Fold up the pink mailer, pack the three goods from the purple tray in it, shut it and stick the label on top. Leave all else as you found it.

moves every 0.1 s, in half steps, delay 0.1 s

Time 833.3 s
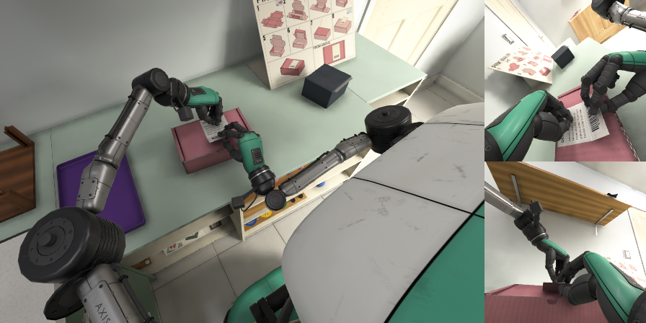C557 R483625346432529568514415551006t514537624i524556625m506561624r490542557l478541552e585612338 L474628363508600506421510440000t513456622i523449625m503448625r487449622l473447609e437587266

Rt502493500i499505500m500500501r500498507l500498505
Rt502492501i499502500m500500501r500499504l500499503 Lm500499501
R499498497t502488501i500504500m500503500 Li500498501
R498490496t502487501r500500502l501500502
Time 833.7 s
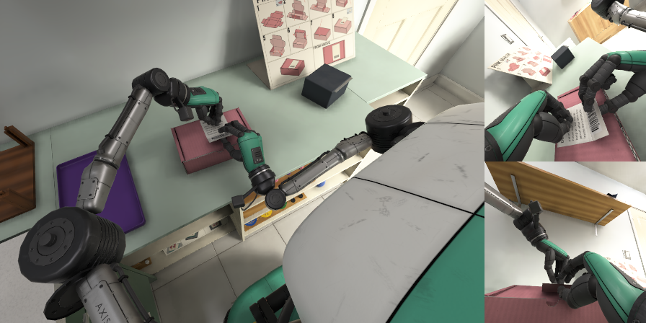C557 R483624346433530568514415551016t514532623i524563625m506563625r490541562l478540556e586612338 L474628363508600505421509440000t513457622i522450625m503448625r487449622l473447609e437587266

R498484496t503488501 Lm500499501
R500484493t504491501i500501500r500500502
R501486487r500500502l500500502 Lm500499501
R503488479t506499500
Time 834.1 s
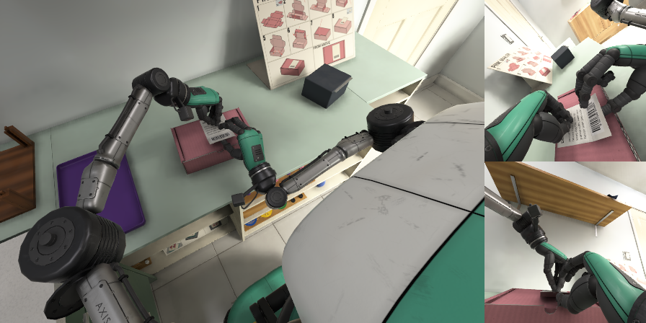C557 R483621346433530568513415551029t513521625i524565625m506564625r490541565l479540558e586611339 L474628363508600505421509440000t513457622i522450625m504449624r487449622l473447609e437587266

R508492472500500500500t506502500e504518493
R511498474t500506500e506524490
R511500474t498507500e506526490
R509500473e507528488
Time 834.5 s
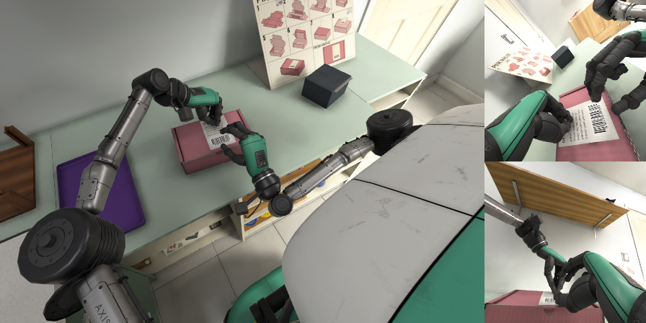C557 R485620339433530568513415551024t517526624i524565625m506564625r490541566l478540560e587615337 L474628363508600506421510440000t513457622i522449626m504449625r487449622l473447609e437587266

R507502481e506524490 Li500498500m500500501
hold
Rt499501500
hold
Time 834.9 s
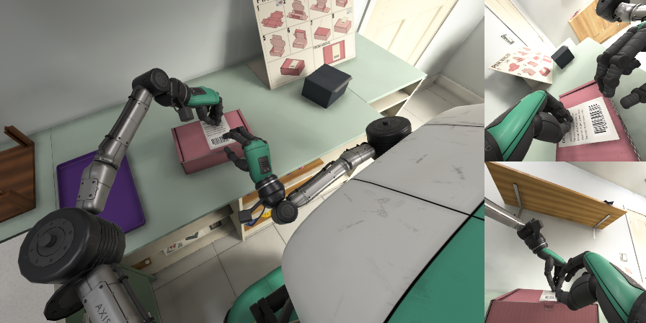C557 R486620337433530568514415551021t515529624i524565625m506564625r490541566l478540560e588618336 L474628363508600506421510440000t513457622i522449625m504449624r487449622l473447609e437587266

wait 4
R498502503
Li500499500m500499500
hold
Lt501497500i500501500
R502498504499496497500t500504500i500496500m500497500 L497504501t503483494i499508497m501504499
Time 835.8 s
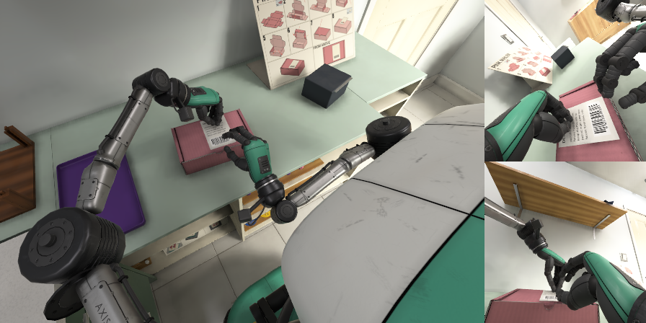C557 R486620337433530568514415551021t515529624i524565625m506564625r490541566l478540560e588618336 L474628363508600506421510440000t513456622i522448625m504449624r487449622l473447609e437587266

R513494510496480484500t500505500i500495500m500496500 L497484501t505472486i498515493m501507497
R521490515492468474500t500505500i500495500m500496500 L498466499t505470483i497518491m501509495
R528488519490466473500t500505500i500495500m500495500 L501462498t505474485i495515493
R532490521489472479500t500504500i500495500m500496500 L496472491500496500500t503482489i496509495m501508496
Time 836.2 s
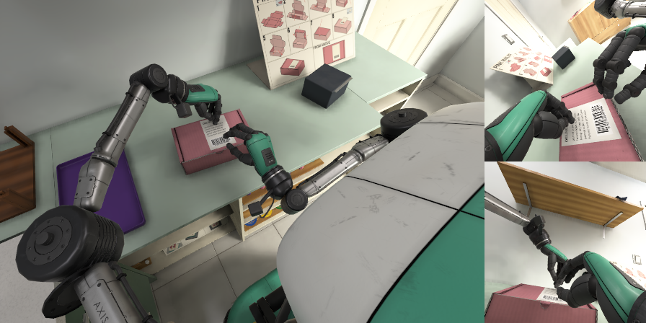C557 R489620339428541556494416554011t515534624i524559625m506560625r490541566l478540560e604608338 L474623363507600505421509440000t515443617i523454623m504449624r487449622l473447609e437585266

R531494526486480485500t500505500i500495500m500495500 L480478472505478496500t505482490i498512494m501508496e456484453
R528502531481488489500t500505500i500494500m500495500 L463478452508462491500i500513493
R526512541474490494500t500505500m500495500 L457478439509456489500t506484490i501510494
R525516548469492498500t500502500i499498500m500499500 L460476439511456490500t504492496i500506496m501506497
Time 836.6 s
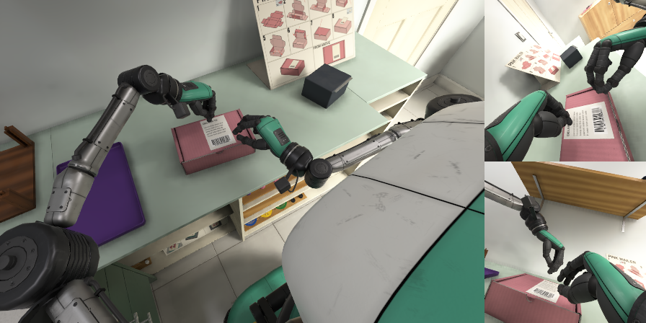C557 R495621347426556537476427564000t515541625i524552626m506553625r490541566l478540560e619600334 L468618354510599512438516423000t513441618i520454622m503448625r487449622l473447609e425582251

R518510532479496499500t501508497i498495498m500497498r500500499l500500499 L464476439512456491500t503500501i502501498m501504498
Rt501515494i498492497m500493497r500500497l500500497 L470480449510462492500t501507504i503497501m501502499
Rt502519492i497489496m499491496l501500497 L482490471505480496500t499513506i501495503m500500501
Rt501510497i499494498m499496498r500500497l501501497 Li501495503
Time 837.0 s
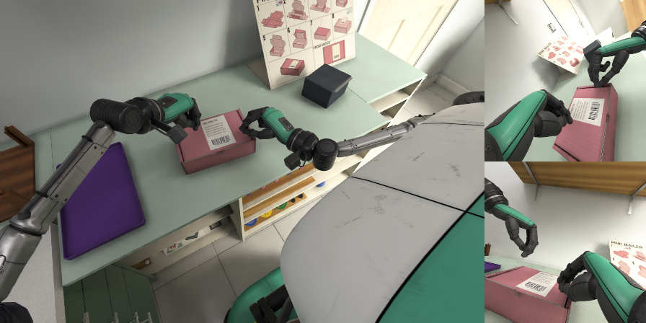C557 R498622350426560530475433570000t515544623i524550625m506551624r490541564l478540558e623598332 L462614344510597522460524412000t514442618i523452622m503448625r487449622l473447609e419581234

Rt500502500i500498499m500499500r500500497l501501498 Lt498513504
Rm501500500r500500497l500500498 L502502501498500499500i501497502
Rt500502499r500501498l500500498 Li502497502
Rl500500499 Lt498512504
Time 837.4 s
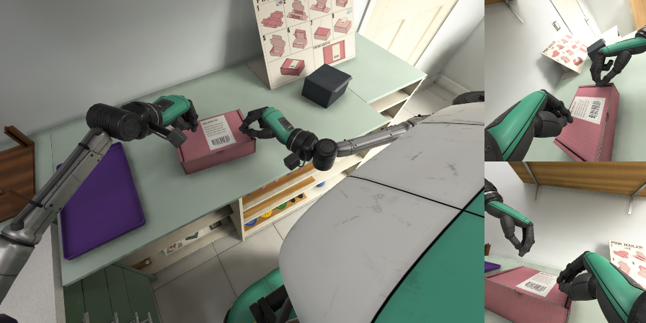C557 R498622351426560531475433570000t515543624i524551625m506552625r490541560l479540554e623598332 L462614344510597522461524411000t514444618i523452624m503449626r487449622l473447609e419581234

Lt497511504
Rt500503499r499500501 Lt497511503
R501500498t501504499l500500501 Li502496502
Lt496511503
L500498500
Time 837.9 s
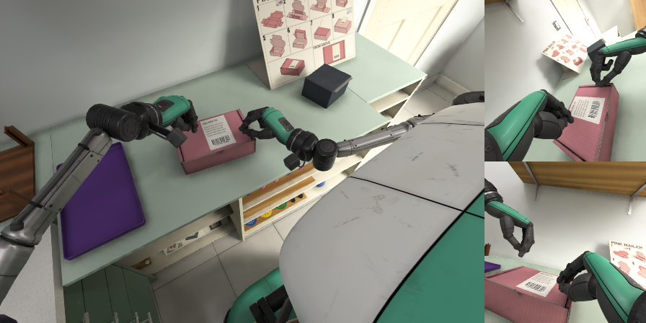C557 R498622350426560531475433570000t515543624i524551625m507552625r490541560l478540555e623598332 L462614344510597522460524411000t514445618i524451625m503450625r487449622l473447609e419581234

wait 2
Lt495511504i502497501
Lt501507503i502489503
Lt522497498i506467504m499478507r499491503l499498501
Lt538483485i506439494m496441506r496463505l493485502
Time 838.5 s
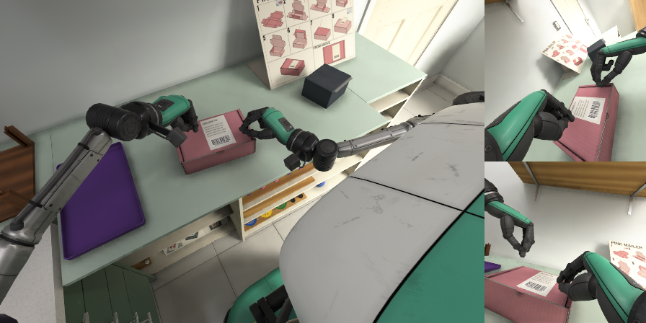C557 R498622350426560531475433570000t515543624i524551625m507552625r490541560l478540555e623598332 L462614344510597522460524411000t516449619i527442628m503448626r487448622l473447609e419581234

Lt539466470i504425473m500413485r495432494l485461497
Lt519459461i500444469m503429473r497428479l487444483
Lt501467468i499473479r500448472l495450476
Lt495480481i496493494m502487488l500473481
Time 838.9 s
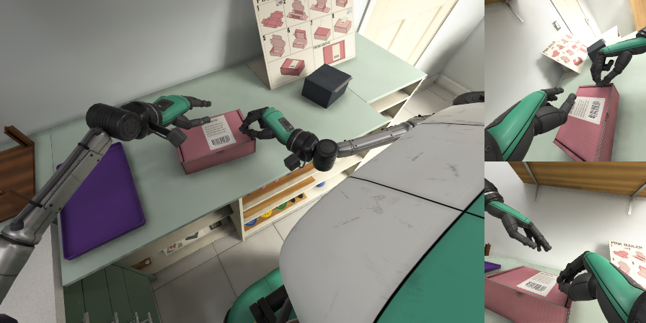C557 R498622350426560531475433570000t515543624i524551625m507552625r490541560l478540555e623598332 L462614344510597522460524411036t559410585i532362603m503357614r482371613l458396601e419581234

Lt498492492i497496496r500491491l502490491
Lt498497498i497497497m500495494r500497496l501496496
R500504500498500499500 L515522498503488499500t500499501i499499499m500497496
R500512500497500498500 L535554496508470498500t499500502i499499499m500497496l501499498
